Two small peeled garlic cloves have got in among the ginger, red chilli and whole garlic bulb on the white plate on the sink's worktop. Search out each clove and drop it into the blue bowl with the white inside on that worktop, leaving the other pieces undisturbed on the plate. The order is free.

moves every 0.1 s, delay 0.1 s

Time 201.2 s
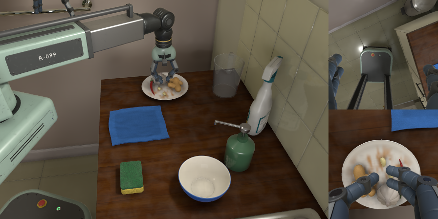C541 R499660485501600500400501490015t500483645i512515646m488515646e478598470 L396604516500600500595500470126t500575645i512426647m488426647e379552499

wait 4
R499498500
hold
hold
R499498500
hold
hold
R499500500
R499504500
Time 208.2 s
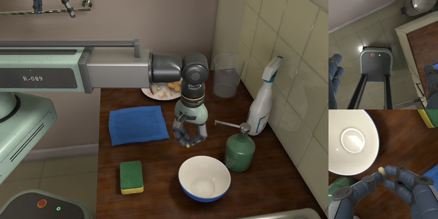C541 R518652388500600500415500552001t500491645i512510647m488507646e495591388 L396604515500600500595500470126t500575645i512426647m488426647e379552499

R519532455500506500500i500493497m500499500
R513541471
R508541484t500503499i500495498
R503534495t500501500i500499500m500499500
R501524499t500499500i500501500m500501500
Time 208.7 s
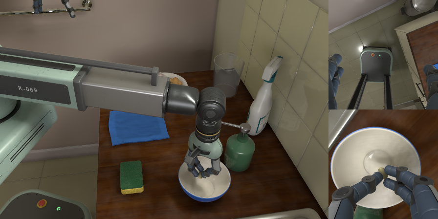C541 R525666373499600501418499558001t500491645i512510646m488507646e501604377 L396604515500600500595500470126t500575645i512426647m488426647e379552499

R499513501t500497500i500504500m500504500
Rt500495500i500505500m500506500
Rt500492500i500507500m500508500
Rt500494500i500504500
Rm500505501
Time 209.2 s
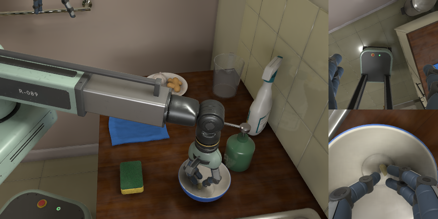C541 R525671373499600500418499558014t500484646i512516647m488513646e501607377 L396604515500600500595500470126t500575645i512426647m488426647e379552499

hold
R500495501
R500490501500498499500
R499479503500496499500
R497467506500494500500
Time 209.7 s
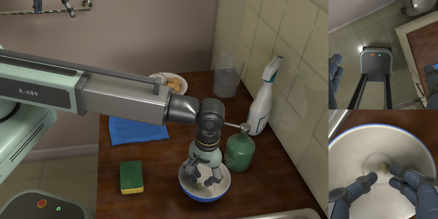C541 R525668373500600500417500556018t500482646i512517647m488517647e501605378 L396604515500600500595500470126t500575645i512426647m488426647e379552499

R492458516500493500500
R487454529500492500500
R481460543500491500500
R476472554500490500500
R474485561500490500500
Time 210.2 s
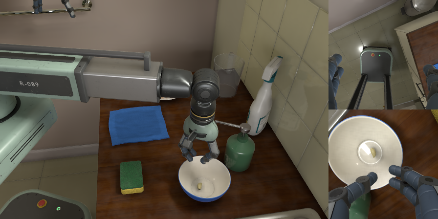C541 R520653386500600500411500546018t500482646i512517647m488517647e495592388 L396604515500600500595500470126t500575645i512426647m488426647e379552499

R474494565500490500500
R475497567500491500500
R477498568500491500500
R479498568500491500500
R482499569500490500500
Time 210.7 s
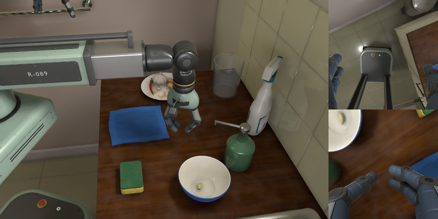C541 R510651416501600499405501533018t500482646i512517647m488517647e485590410 L396604515500600500595500470126t500575645i512426647m488426647e379552499

R483499569501490500500
R485499570501490500500
R485499570501490500500
R486499570500490500500
R485499570500491500500
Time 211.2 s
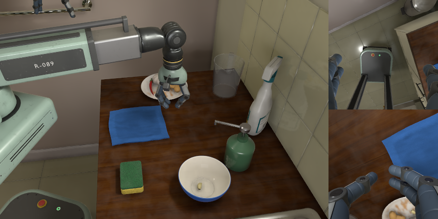C541 R504651444501600499402501519018t500482646i512517647m488517647e480590433 L396604515500600500595500470126t500575645i512426647m488426647e379552499

R485499570500491500500
R485499570501491500500
R486500570501490500500
R486502569501490500500
R485505569500490500500
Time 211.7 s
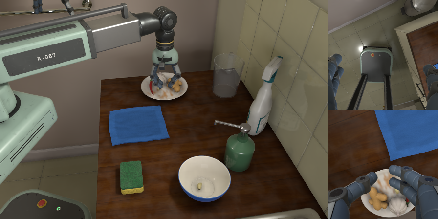C541 R499652470501600500400501507018t500482646i512517647m488517647e477591457 L396604516500600500595500470126t500575645i512426647m488426647e379552499

R486510564500491500500
R487515556501491500500
R490517544501493500500
R492516530501495500500
R495511518500497500500
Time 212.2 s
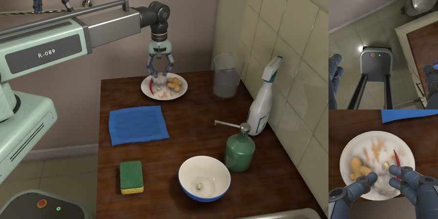C541 R494657492501600500400501495018t500482646i512517647m488517647e475595476 L396604516500600500595500470126t500575645i512426647m488426647e379552499

R497506509
hold
hold
hold
R499503499
R498509499
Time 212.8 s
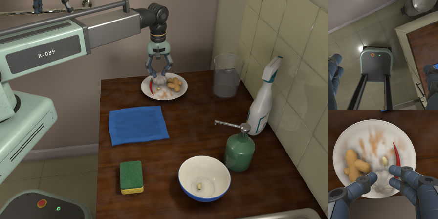C541 R494659494501600500400501494018t500482646i512517647m488517647e474597478 L396604516500600500596500470126t500575645i512426647m488426647e379552499

R497520498
R497529498
R497533499
R498531499t500501500i500499500m500499500
R499524500t500504499i500497499m500497499
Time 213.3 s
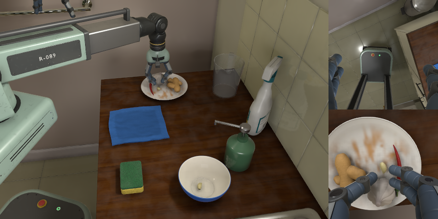C541 R493672494500600499400500494017t500482646i512517647m488516647e473606478 L396604516500600500595500470126t500575645i512426647m488426647e379552499

R499516500t500503500i500497500m500497500
R499509500t500503499i500497499m500497499
R499504500t500499500i500501500m500501500
Rt500500501i500499500m500499500
R500501500t500500501
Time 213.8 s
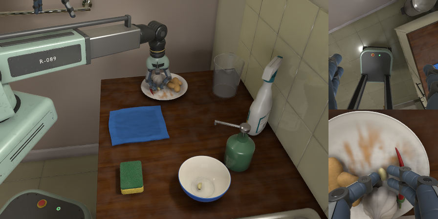C541 R493675494501600500400501494013t500485645i512515646m488514646e473610478 L396604516500600500595500470126t500575645i512426647m488426647e379552499

Rt500504500i500496500m500496500
Rt500506500i500496500m500495500
Ri500496500
Rt500505500i500496500m500495500
Rt500501500i500499500m500499500
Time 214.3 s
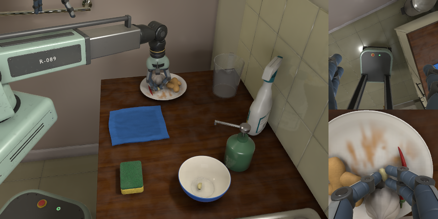C541 R493675494501600500400501494004t500489646i512511647m488510647e474610478 L396604516500600500595500470126t500575645i512426647m488426647e379552499

Rt500504498i500498499m500497499
Rt500507496i500495497m500496497
Ri500495498m500496498
Rt500507497i500494498m500495498
hold
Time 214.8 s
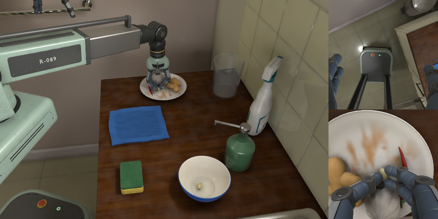C541 R493675494501600500400501494002t500491645i512510646m488509646e474610478 L396604516500600500595500470126t500575645i512426647m488426647e379552499

hold
R499497500
R499494500
R500487501
R500480501
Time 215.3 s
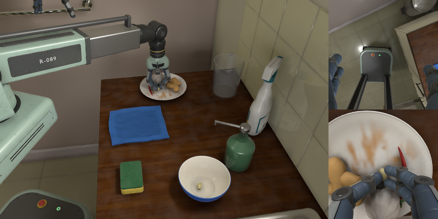C541 R493674494501600500400501494002t500490645i512510646m488509646e473609478 L396604516500600500595500470126t500575645i512426647m488426647e379552499

R500472500
R499468500
R499470500
R499477500
hold
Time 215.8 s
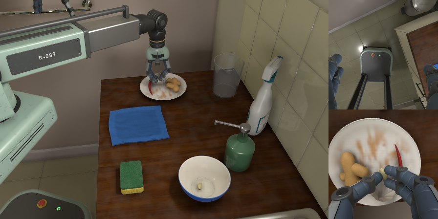C541 R493663494501600500400501494002t500490645i512510646m488509646e473600478 L396604516500600500595500470126t500575645i512426647m488426647e379552499

R499494500
hold
hold
hold
R501494497500501500500
R502489492500502500500
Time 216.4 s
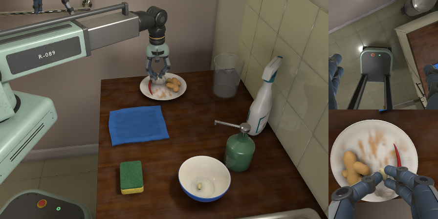C541 R493662494501600500400501494002t500490645i512510646m488509646e473599478 L396604516500600500595500470126t500575645i512426647m488426647e379552499

R505482482500505500500
R507477472500507500500
R509476458500509500500
R511478447500510500500
R512484439500511500500
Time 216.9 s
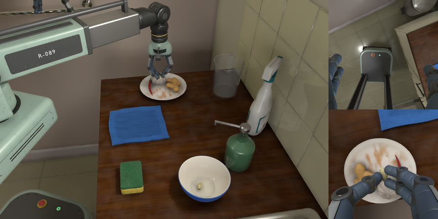C541 R496653481501600500400501504002t500490645i512510646m488508646e475592466 L396604516500600500595500470126t500575645i512426647m488426647e379552499

R513490435500511500500
R514495434500511500500
R514497433500510500500
R513499433500510500500
R513499433499510500500
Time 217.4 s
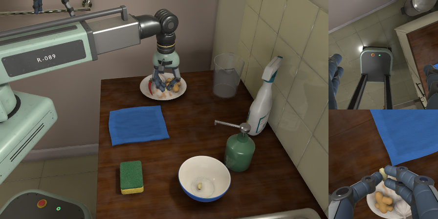C541 R502651454500600501402500519002t500490645i512510646m488508646e479590443 L396604516500600500595500470126t500575645i512426647m488426647e379552499

R513499433499511500500
R513499433499511500500
R513499433499511500500
R513499433500511500500
R514499434500510500500
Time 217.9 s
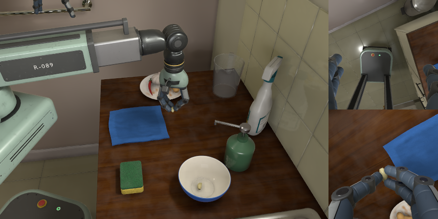C541 R507651426500600500406500534002t500490645i512510646m488508646e483590421 L396604515500600500595500470126t500575645i512426647m488426647e379552499

R516499434500510500500
R519499435499510500500
R521499435499511500500
R524499437499511500500
R526499438499511500500
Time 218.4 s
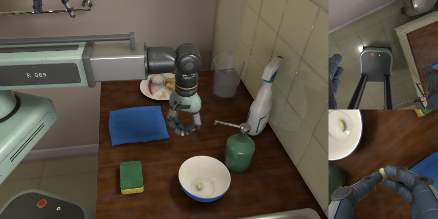C541 R515651399500600501412500548002t500490645i512510646m488508646e490590399 L396604515500600500595500470126t500575645i512426647m488426647e379552499

R528502439499510500500
R529507441499508500500
R526519446500506499500
R522532455500504499500
R515541469
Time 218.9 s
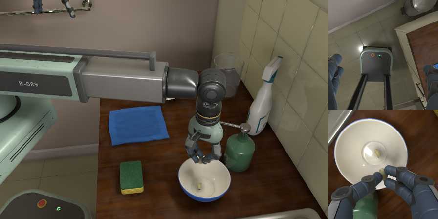C541 R527657375500600501418499557002t500490645i512510646m488508646e502595379 L396604515500600500595500470126t500575645i512426647m488426647e379552499

R509542482t500505498i500495498m500497499
R503534492499500500500t500502500i500498500m500499500
R501524497t500499500i500501500m500501500
R499513500t500497500i500503500m500503500
Rt500495500i500505500m500505500
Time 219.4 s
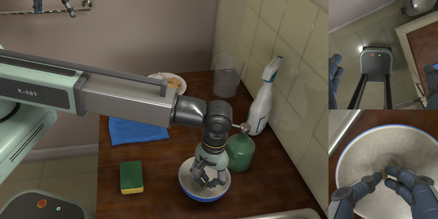C541 R529670370500600500418500558005t500489646i512511647m488510646e505606375 L396604515500600500595500470126t500575645i512426647m488426647e379552499

R499500501t500493500i500507500m500507500
Ri500505500
hold
hold
R499493501t500489500i500511500m500512500
R499486501t500479500i500521500m500522500
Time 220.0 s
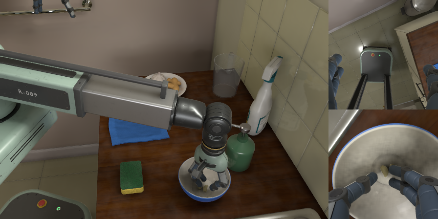C541 R529671370500600500418500558018t500482646i512517646m488517646e505606375 L396604515500600500595500470126t500575645i512426647m488426647e379552499

R498473501
R496461501m500513500
R493448502
R489440502
R485440503
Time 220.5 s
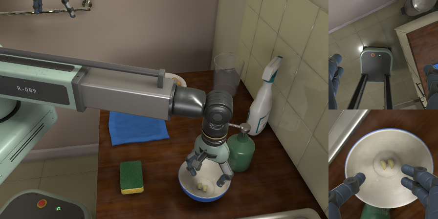C541 R528657371500600500418500558059t500461646i512538646m488537647e503593376 L396604515500600500595500470126t500575645i512426647m488426647e379552499

R483447504
R484461503
R488473503
R492485502
hold
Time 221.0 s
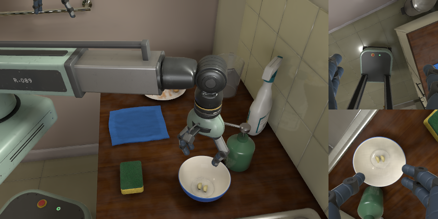C541 R522640372500600500418500558060t500461646i512538646m488538647e497580377 L396604515500600500595500470126t500575645i512426647m488426647e379552499

hold
hold
hold
hold
hold
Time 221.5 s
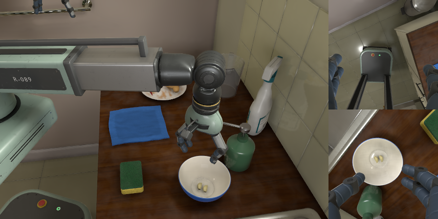C541 R522639372500600500418500558060t500461646i512538646m488538647e497580377 L396604515500600500595500470126t500575645i512426647m488426647e379552499

hold
hold
hold
hold
hold
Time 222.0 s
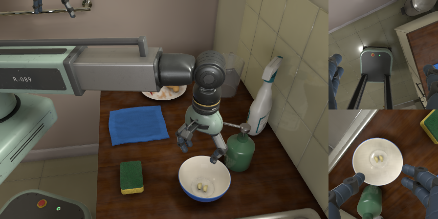C541 R522639372500600500418500558060t500461646i512538646m488538647e497580377 L396604515500600500595500470126t500575645i512426647m488426647e379552499

done
